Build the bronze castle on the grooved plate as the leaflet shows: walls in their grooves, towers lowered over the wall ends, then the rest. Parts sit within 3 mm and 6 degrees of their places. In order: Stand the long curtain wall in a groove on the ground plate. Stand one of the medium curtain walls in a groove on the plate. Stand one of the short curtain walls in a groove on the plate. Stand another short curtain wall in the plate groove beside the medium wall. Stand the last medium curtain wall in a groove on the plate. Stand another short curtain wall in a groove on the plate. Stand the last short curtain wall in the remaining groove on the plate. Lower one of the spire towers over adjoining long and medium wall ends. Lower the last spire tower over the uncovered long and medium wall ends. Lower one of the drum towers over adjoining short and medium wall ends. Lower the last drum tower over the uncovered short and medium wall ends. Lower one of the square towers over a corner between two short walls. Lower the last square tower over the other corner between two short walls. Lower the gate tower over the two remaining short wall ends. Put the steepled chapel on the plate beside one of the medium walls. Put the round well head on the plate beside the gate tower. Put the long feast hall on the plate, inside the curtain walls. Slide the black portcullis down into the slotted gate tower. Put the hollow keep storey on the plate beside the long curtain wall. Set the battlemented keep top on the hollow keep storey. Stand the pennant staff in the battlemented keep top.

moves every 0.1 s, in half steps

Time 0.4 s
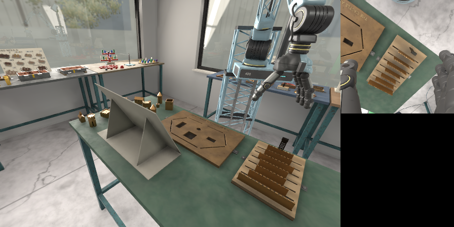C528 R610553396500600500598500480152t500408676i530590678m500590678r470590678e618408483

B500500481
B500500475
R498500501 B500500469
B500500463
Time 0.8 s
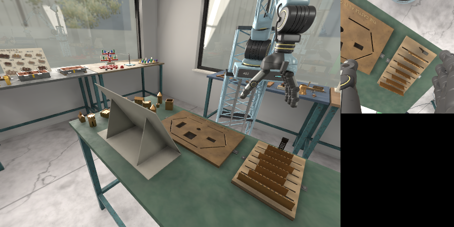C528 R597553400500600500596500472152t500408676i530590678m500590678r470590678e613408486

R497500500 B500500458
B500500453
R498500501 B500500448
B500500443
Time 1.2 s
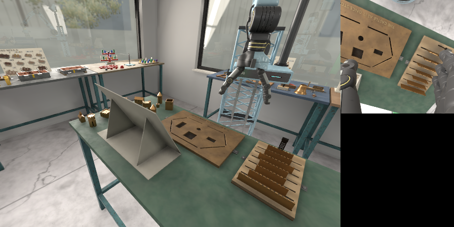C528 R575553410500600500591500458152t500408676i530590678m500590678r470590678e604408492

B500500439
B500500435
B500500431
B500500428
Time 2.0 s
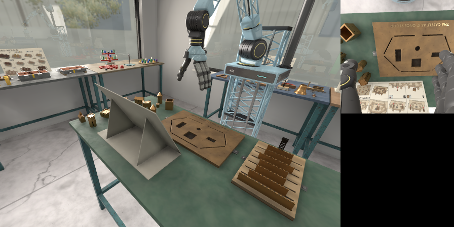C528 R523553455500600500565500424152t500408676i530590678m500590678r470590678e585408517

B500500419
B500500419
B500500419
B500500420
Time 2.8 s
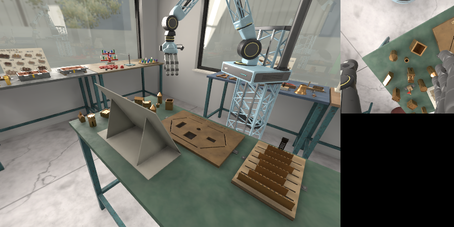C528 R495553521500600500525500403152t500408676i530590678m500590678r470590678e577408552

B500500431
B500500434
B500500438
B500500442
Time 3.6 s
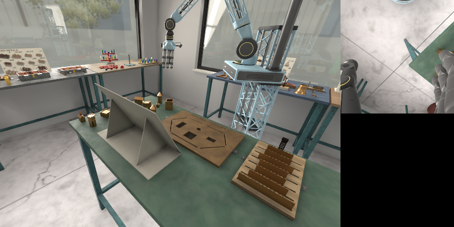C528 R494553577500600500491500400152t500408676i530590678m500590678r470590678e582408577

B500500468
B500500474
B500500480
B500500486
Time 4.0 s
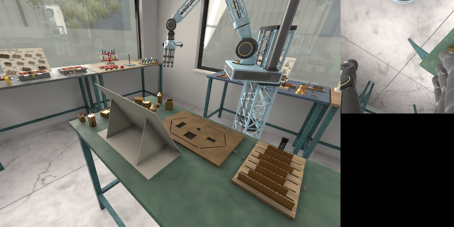C528 R497553590500600500482500402152t500408676i530590678m500590678r470590678e585408583

R500500497 B500500492
B501500500
B505500509
B511500520
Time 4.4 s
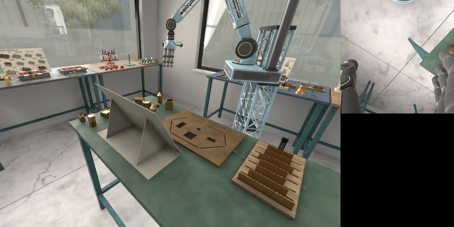C528 R496552589500600500483500401152t500408676i530590678m500590678r470590678e584408583

R496502498 B517500532
B522501542
B527501551
R500500497 B531502558
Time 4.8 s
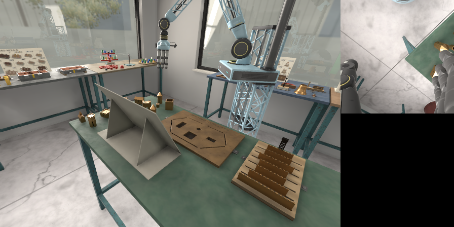C528 R481553569500600500496500400152t500408676i530590678m500590678r470590678e571408576

B535502565
R500500497 B538502569
B539503572
B540503575
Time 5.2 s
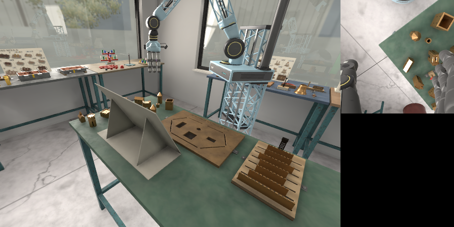C528 R467553538500600500515500401152t500408676i530590678m500590678r470590678e552408560

B540503572
B539503570
R500500500 B537502567
B534502561
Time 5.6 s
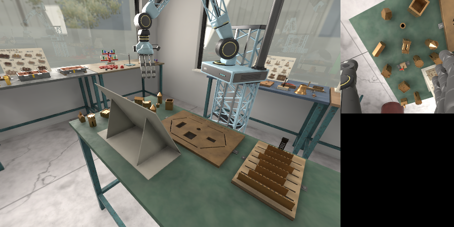C528 R456553496500600500538500407152t500408676i530590678m500590678r470590678e535408539

B529502555
B525502546
B520501535
R500498503 B514501525
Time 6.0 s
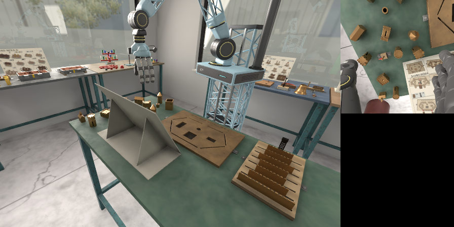C528 R455553472500600500549500413152t500408676i530590678m500590678r470590678e527408524

B508501516
R501498504
hold
hold
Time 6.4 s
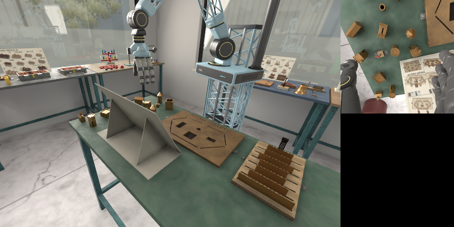C528 R455553469500600500551500414152t500408676i530590678m500590678r470590678e525408521

hold
R505482493500502500500t500501500i500499500m500499500r500499500 B500500500
R512466487500504500500t500504500i500496500m500496500r500496500
R534476463500510500500t500508500i500492500m500492500r500492500
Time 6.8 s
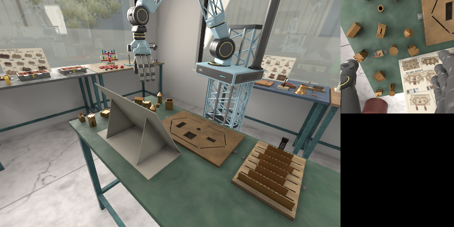C528 R457548467500600500549500413152t500410676i530587679m500587679r470587678e528407521

R556496436500516500500t500510500i500490500m500490500r500490500
R568512420500520500500t500510499i500490499m500490499r500490499
R572516419498522501500t500509499i500490499m500490499r500490499
R572518421498522501500t500507500i500490500m500490500r500490500
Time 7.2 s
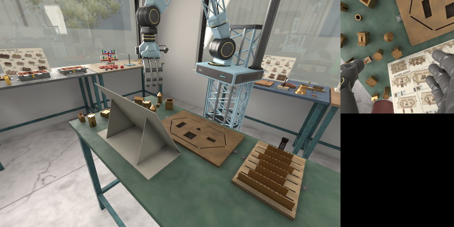C528 R471551450499600500534500406129t500422676i530574678m500574678r470574678e533406514

R571518420498522501500t500506500i500489500m500489500r500489500
R572520419497522500500t500507500i500489500m500489500r500489500
R572520419497522500500t500507500i500488500m500488500r500488500
R572518419497522500500t500508500i500488500m500488500r500488500
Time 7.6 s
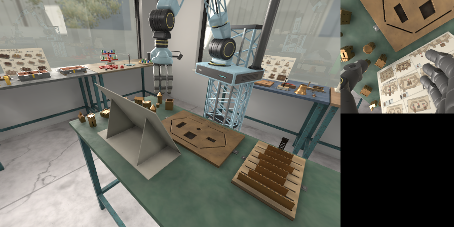C528 R487555432498600499518499402109t500429676i530561678m500561678r470561678e536406504

R572518419497522500500t500508499i500488500m500488500r500488500
R571518420497520500500t500509499i500488500m500488500r500488500
R571518420497520500500t500510500i500488500m500488500r500488500
R572518419497522500500t500510500i500488500m500488500r500488500
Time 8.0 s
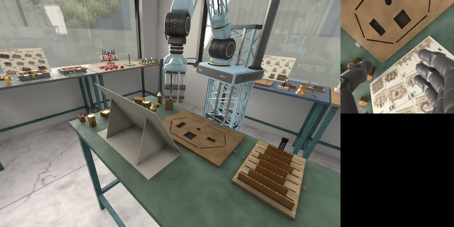C528 R503559415498600498501498400085t500438676i530547678m500547678r470547678e539409492

R572518419499522498500t500511500i500488500m500488500r500488500
R570518418497522500500t500511500i500488500m500488500r500488500
R571520420498522501500t500510500i500488500m500488500r500488500
R572518419498522501500t500511500i500488500m500488500r500488500
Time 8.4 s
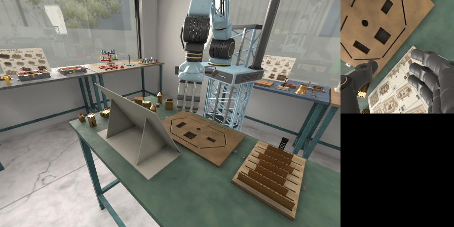C528 R518563397497600498484498401060t500450676i530533678m500533678r470533678e544413479

R574518417497520500500t500511500i500488500m500488500r500488500
R571518420497520500500t500512500i500495500m500495500r500495500
R571518420497522500500t500512500i500495500m500495500r500495500
R572518419496522501500t500512500i500498500m500498500r500498500
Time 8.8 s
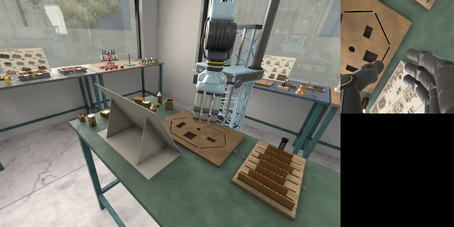C528 R534567379497600498468497405039t500462676i530525678m500525678r470525678e550418465

R571520420496522501500t500512500
R571518420497522500500t500503500i500498500m500498500r500498500
R571518420497522500500t500510497i500494498m500494498r500494498
R572518419497522500500t500502500i500499500m500499500r500499500
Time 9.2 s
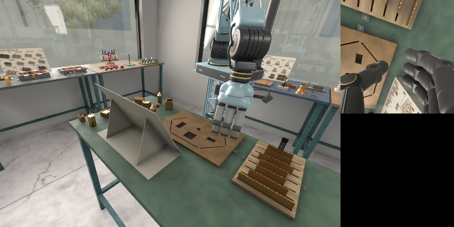C528 R549572361496600497452495412026t500472675i530521677m500521677r470521677e559426452

R572520419497520500500t500502500
R572520419496520501500t500507498i500498499m500498499r500498499
R571518420496522501500t500500501i500502501m500502501r500502501
R569516421497522500500t500501500i500501500m500501500r500501500
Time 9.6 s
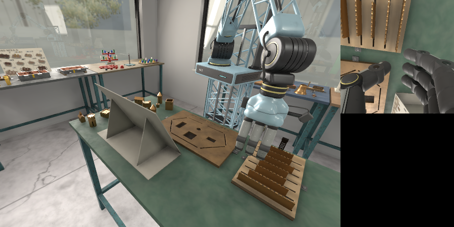C528 R565575343496600496439494421023t500475675i530521678m500521678r470521678e569435440

R566520427497520500500t500499501i500503501m500503501r500503501
R549528441497516500500
R535534461497510500500
R515530481
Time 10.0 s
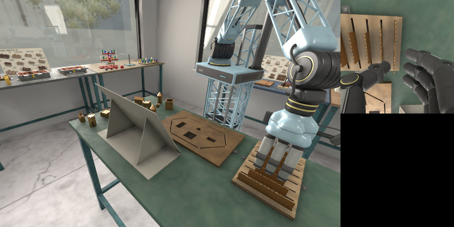C528 R575581332495600496431494428025t500474675i530523678m500523678r470523678e577446430

R505524496
R498512501497500500500
R498506501
hold
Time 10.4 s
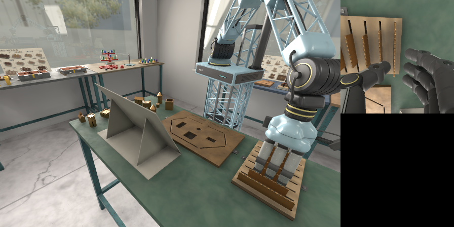C528 R575585332495600495431493428025t500474675i530523678m500523678r470523678e577448429

hold
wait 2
R507502496
R512510492500498500500
R512534492
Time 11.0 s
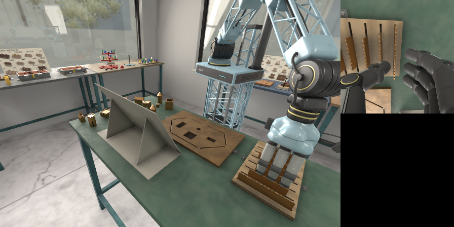C528 R577585331495600495431493428025t500474675i530523678m500523678r470523678e578449428

R505554496
R502550499
R500530500
R501512502
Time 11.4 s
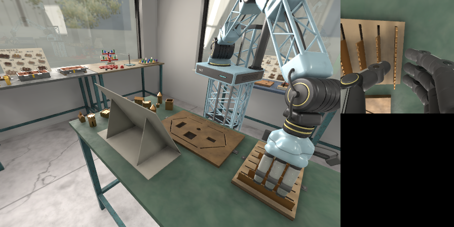C528 R577595330495600495431493428025t500474675i530523678m500523678r470523678e578455425

hold
R500502500
R500500500
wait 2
R500512500t500502500i500497500m500497500r500497500
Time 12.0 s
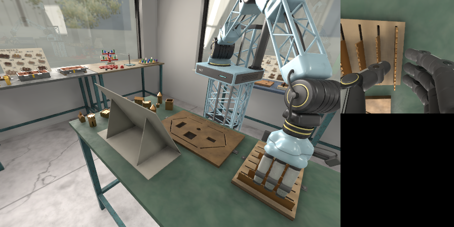C528 R577596330495600495431493428025t500474675i530523678m500523678r470523678e578455424

R500526500t500504500i500495500m500495500r500495500
R503534500500498500500
R503530500t500504500i500495500m500495500r500495500
R501522502t500504500i500495500m500495500r500495500
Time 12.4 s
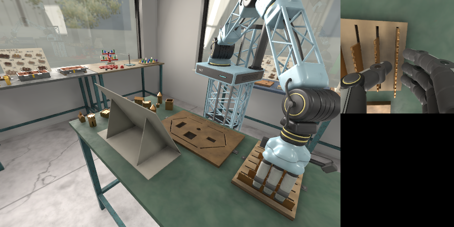C528 R578601330495600495432493427018t500478675i530519678m500519678r470519678e579459422

R498514501t500504500i500495500m500495500r500495500
R500506500t500504501i500495500m500495500r500495500
Rt500504501i500495500m500495500r500495500
Rt500504500i500495500m500495500r500495500
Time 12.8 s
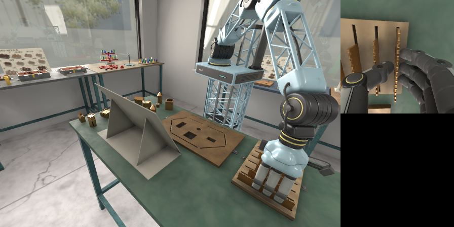C528 R578604330495600495432493427007t500482676i530513678m500513678r470513678e579460422

Rt500505500i500495500m500495500r500495500
Rt500506500i500495500m500495500r500495500
Rt500501500i500499500m500499500r500499500
Rt500505498i500498499m500498499r500498499
Rt500509495i500495497m500495497r500496497
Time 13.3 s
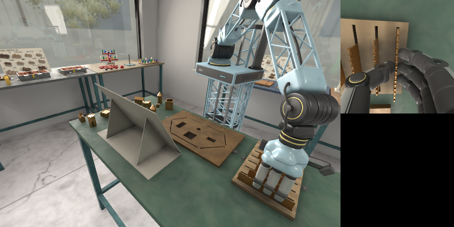C528 R578604330495600495432493427001t500485677i530509679m500509679r470509679e579460422

Rt500513494i500494497m500494497r500494497
Rt500512494i500494497
Rt500512495i500493498m500493498r500493498
Ri500493497m500493497
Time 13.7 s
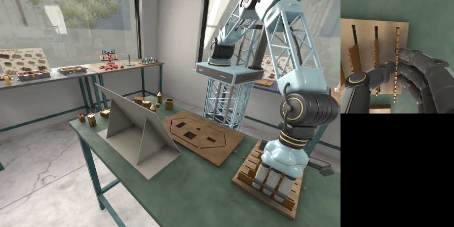C528 R578604330495600495432493427000t500486676i530509678m500509678r470508678e579460422

hold
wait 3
R498496501
hold
hold
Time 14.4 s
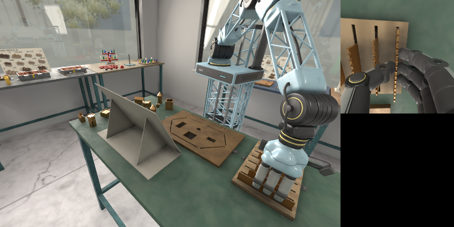C528 R577604330495600495432493427000t500486676i530508678m500508678r470508678e579460422

hold
R501480502
R497462505
R477462528
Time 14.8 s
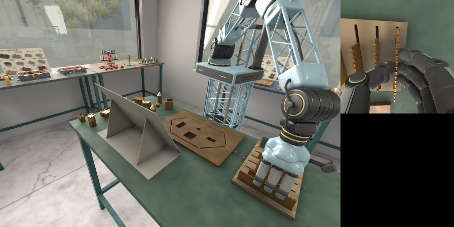C528 R577600330495600495432493427000t500486676i530508678m500508678r470508678e578457423

R455474555
R438484572
R434490579e456450538
R432492580e456454538
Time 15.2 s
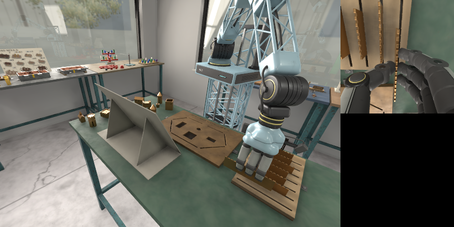C528 R566597344495600494432492427000t500486676i530508678m500508678r470508678e571446431

R430492582501500502500e459458538
R430492582
R432492583
R430494582
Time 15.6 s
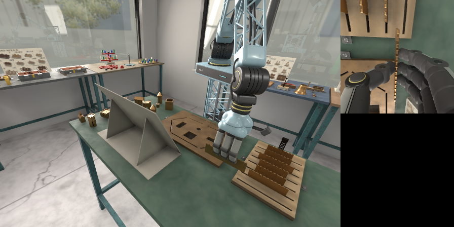C528 R551596362495600494432492427000t500486676i530508678m500508678r470508678e563437439

R432494580500500500500
R432492580
R432492580501502502500
R432494580
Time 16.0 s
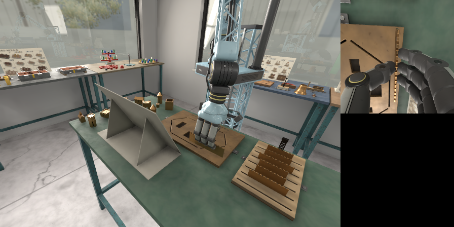C528 R536595379494600494432491427000t500486676i530508678m500508678r470508678e554431448

R434494579
R434492579
R438494575500500500500
R454508556
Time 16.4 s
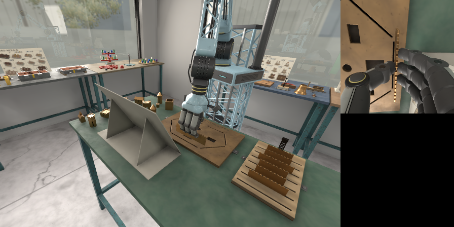C528 R523594394494600494432491428000t500486676i530508678m500508678r470508678e545426457

R469522538i500495498r500492496
R486526517501500502500
R497522505
R500512500
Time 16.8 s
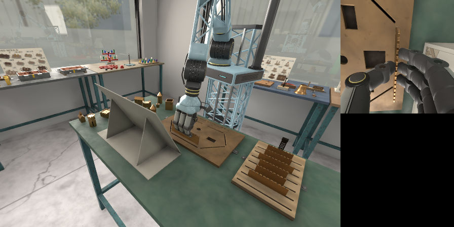C528 R518599401494600494432491428000t500486676i530509678m500508678r470508678e542428457

hold
hold
hold
hold
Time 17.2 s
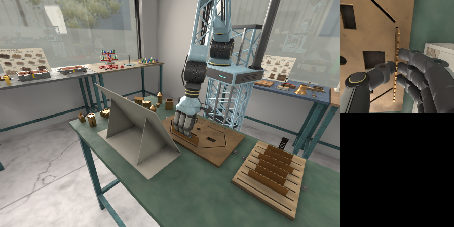C528 R517599401494600494432491428000t500486676i530509678m500508678r470508678e542428456

hold
hold
R500502500500498500500
R499508498502498499500
R497510497502498499500
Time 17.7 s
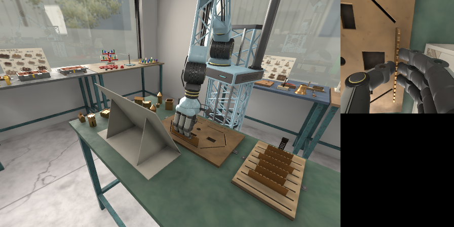C528 R517601401494600494432492427000t500486676i530509678m500508678r470508678e541429456

R499508498
R500508500
R500510500
R500510500
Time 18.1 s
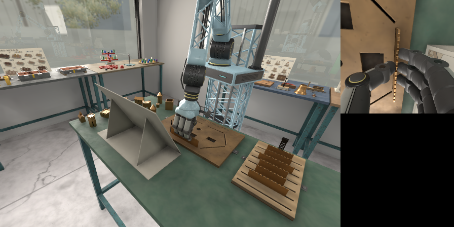C528 R517603400494600494433492426000t500486676i530509678m500508678r470508678e540431454

R501508502
hold
R500500500
hold
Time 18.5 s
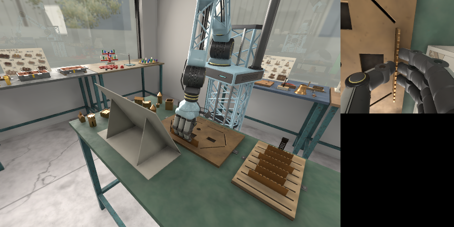C528 R517604400494600494433492426000t500486676i530509678m500508678r470508678e540432453

hold
Ri500494498m500494498r500494498
Rt500506498i500497499m500497499r500497499
Rt500499500i500501500m500501500r500500499
R500498500r500501500
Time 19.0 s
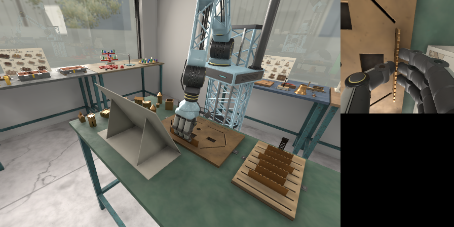C528 R517604400494600494433492427001t500485676i530510678m500509678r470509678e540432453

R500492500t500499500
R500476500t500499500i500501500m500501500r500501500
R508460493t500499500i500502500m500502500r500502500
R533464471t500495500i500506500m500506500r500506500
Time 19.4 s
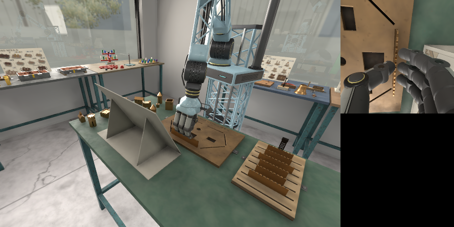C528 R518598399494600494433492427004t500484676i530511678m500511678r470510678e542429456

R561476445t500492500i500510500m500510500r500511500
R577486427t500490500i500511500m500512500r500512500
R582490424502500499500t500493500
R582490424t500497500
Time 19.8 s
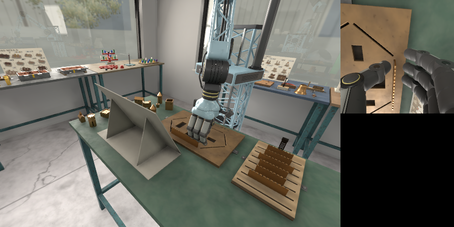C528 R533595386495600495433492427023t500475676i530521678m500521678r470521678e552429451

R582490424i500502500e545514469
R583492425
R580492425
R580490425
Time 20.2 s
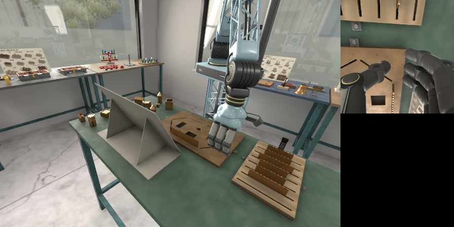C528 R551593369495600495433493426026t500474676i530523678m500523678r470523678e563433443

R582490424499502498500
R582490424
R580490425
R580490428
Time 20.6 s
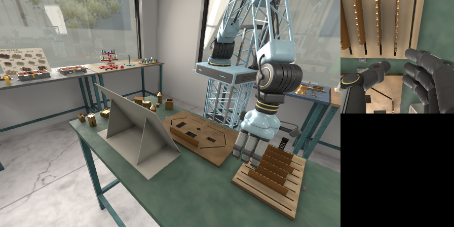C528 R569591353495600495432493427026t500474676i530523678m500523678r470523678e573439436

R577492430
R562506443
R542520460
R520524480
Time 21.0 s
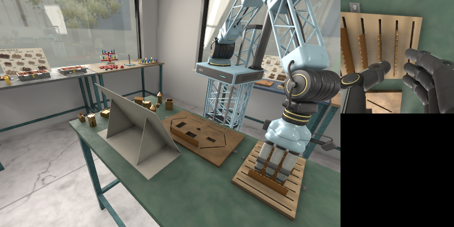C528 R583593340495600495432493427026t500474676i530523678m500523678r470523678e581446430

R505522493
R500514500
hold
hold
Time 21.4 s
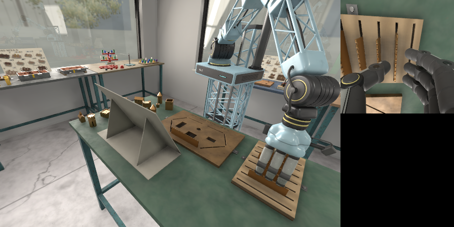C528 R583596339495600495432493427026t500474676i530523678m500523678r470523678e581449428

R498500501
hold
hold
R500514503500502500500t500503500i500498500m500498500r500498500
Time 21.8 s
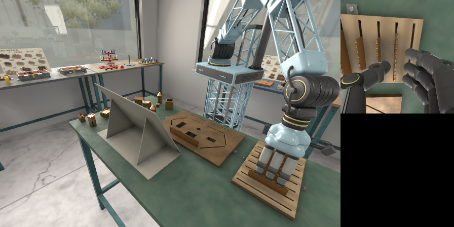C528 R583596339495600494432493427026t500474676i530523678m500523678r470523678e581449428

R500528503t500506500i500495500m500495500r500495500
R500534500
R499530498t500506500i500495500m500495500r500495500
R498522501t500506500i500494500m500495500r500495500
